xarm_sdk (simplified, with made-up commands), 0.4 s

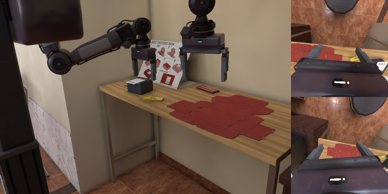R 374 -363 285, 10 2 -99, -28 96 -1, 110. L 444 9 210, 0 0 -100, 0 100 0, 110. Base. Camera -213 -813 481, 59 74 -33, 77 -64 -6
right.set_servo_cartesian([374.2, -363.2, 285.4, -179.4, 5.9, -163.5])
right.set_gripper_position(850)
left.set_servo_cartesian([443.5, 9.1, 210.0, 179.9, -0.1, -180.0])
left.set_gripper_position(850)
base.move(0.0, 0.0, 0.0)

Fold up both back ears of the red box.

right.set_servo_cartesian([380.4, -376.1, 254.8, -175.6, 10.0, -147.9])
left.set_servo_cartesian([443.3, 9.0, 210.4, 179.9, -0.1, -180.0])
